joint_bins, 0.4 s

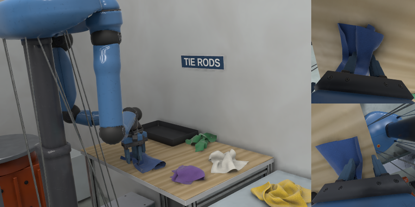R joints -45 -18 112 0 -94 -33, 250 -46 913, 0 0 -100, -98 20 -1, 51. L joints -31 -7 95 0 -89 -60, 348 56 878, 0 0 -100, 100 -2 0, 38. Torso joints 845. Base. Camera -632 -1452 1544, 58 78 -22, 79 -61 -9

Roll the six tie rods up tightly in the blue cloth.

157 142 120 129 123 83 200 128 128 128 128 128 128 76 128 128 128 128
